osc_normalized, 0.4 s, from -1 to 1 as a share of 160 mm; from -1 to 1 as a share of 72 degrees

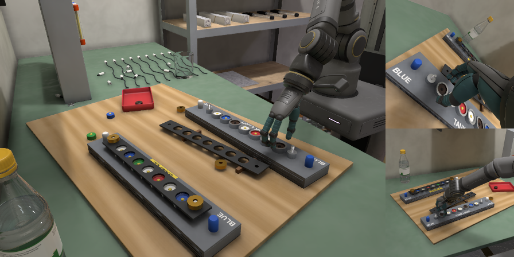R 485 216 67, 0 0 -100, 99 16 0, 46, tips 12 10 104, 18 68 106, 3 69 105. Base. Camera 912 654 411, -38 -80 -47, -90 44 -3

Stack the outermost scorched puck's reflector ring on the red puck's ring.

[0.000, 0.001, -0.076, 0.000, -0.001, -0.007, 0.22, 0.001, 0.021, 0.000, 0.000, -0.034, 0.000, 0.000, -0.032, 0.000, 0.000, 0.000, 0.000]
